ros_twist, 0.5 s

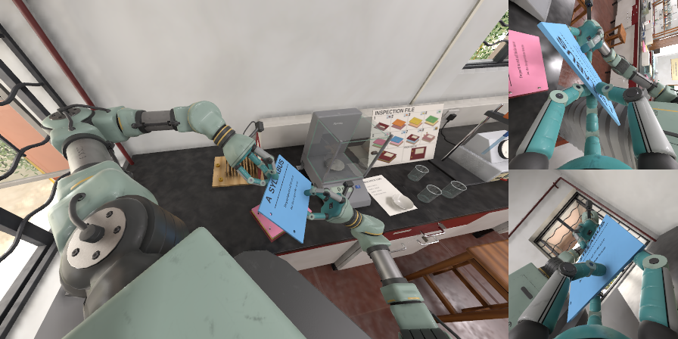R 418 154 1130, -37 80 48, -20 43 -88, 54, tips 0 13 132, 36 27 147, -37 27 147. L 342 237 1183, 23 -81 -54, 23 -50 84, 7, tips 0 13 146, 7 -8 147, -8 -7 146. Base. Head 43 45. Camera 85 59 1528, 51 48 -71, 68 -73 0

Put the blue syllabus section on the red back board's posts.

right_twist: {linear: {x: 0.000, y: -0.001, z: 0.001}, angular: {x: 0.00, y: 0.00, z: 0.00}}
right_gripper: {position: 0.049}
right_thumb: {thumb_x: 0.000, thumb_y: 0.000, thumb_z: 0.000}
right_index: {index_x: 0.000, index_y: 0.000, index_z: 0.000}
right_middle: {middle_x: 0.000, middle_y: 0.000, middle_z: 0.000}
left_twist: {linear: {x: 0.000, y: 0.000, z: 0.000}, angular: {x: 0.00, y: 0.00, z: 0.00}}
left_gripper: {position: 0.029}
left_thumb: {thumb_x: 0.000, thumb_y: 0.011, thumb_z: 0.001}
left_index: {index_x: 0.030, index_y: -0.008, index_z: 0.000}
left_middle: {middle_x: -0.025, middle_y: -0.007, middle_z: 0.003}
cmd_vel: {linear: {x: 0.000, y: 0.000}, angular: {z: 0.000}}
head: {pan: 0.00, tilt: 0.00}
